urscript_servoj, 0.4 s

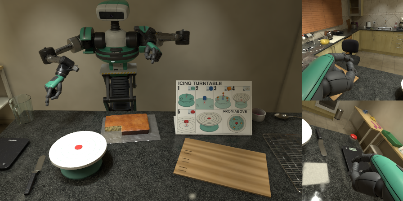R joints 77 52 -71 95 37 -83 83, 610 -299 188, 21 0 -98, 75 -64 16, 0, tips 32 78 94, 29 110 122, 5 40 64, -10 37 59, -22 37 54. L joints 107 59 -87 111 48 -65 104, 597 194 380, 55 -38 -74, -78 -56 -29, 0, tips 33 -78 94, 28 -110 121, 6 -40 64, -10 -38 59, -22 -38 54. Torso joints 342. Base. Camera 1747 133 787, -88 6 -48, 7 100 0
servoj([1.3366, 0.9132, -1.2317, 1.6644, 0.6413, -1.4440, 1.4467]) # right
rq_move(255) # right
set_thumb([0.032, 0.078, 0.094]) # right
set_index([0.029, 0.110, 0.122]) # right
set_middle([0.005, 0.040, 0.064]) # right
set_ring([-0.010, 0.037, 0.059]) # right
set_little([-0.022, 0.037, 0.054]) # right
servoj([1.8648, 1.0350, -1.5145, 1.9287, 0.8335, -1.1351, 1.8076]) # left
rq_move(255) # left
set_thumb([0.033, -0.078, 0.094]) # left
set_index([0.028, -0.110, 0.121]) # left
set_middle([0.006, -0.040, 0.064]) # left
set_ring([-0.010, -0.038, 0.059]) # left
set_little([-0.022, -0.038, 0.054]) # left
set_torso([0.342])
set_base([0.000, 0.000, 0.0000])

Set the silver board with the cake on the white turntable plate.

servoj([0.9839, 0.7660, -0.7227, 1.6937, 0.3933, -1.5862, 1.2276]) # right
set_index([0.029, 0.109, 0.122]) # right
set_middle([0.005, 0.040, 0.063]) # right
set_ring([-0.010, 0.037, 0.058]) # right
set_little([-0.021, 0.037, 0.055]) # right
servoj([1.3130, 0.9190, -0.8322, 1.9490, 0.6815, -1.3456, 1.5692]) # left
set_thumb([0.033, -0.078, 0.095]) # left
set_index([0.029, -0.110, 0.121]) # left
set_ring([-0.010, -0.038, 0.058]) # left
set_torso([0.323])
